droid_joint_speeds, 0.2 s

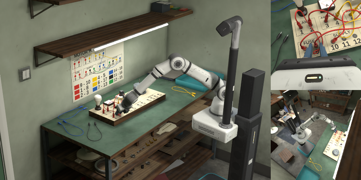R joints -53 51 84 -62 39 106, 575 488 66, 64 -6 -76, -9 -100 0, 24. Torso joints 522. Base. Camera -1267 2177 1337, 65 -65 -40, -71 -71 1

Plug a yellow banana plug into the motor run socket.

[-0.05, -0.10, 0.07, 0.04, 0.04, -0.01, 0.79, 0.000, 0.000, 0.000, 0.00]
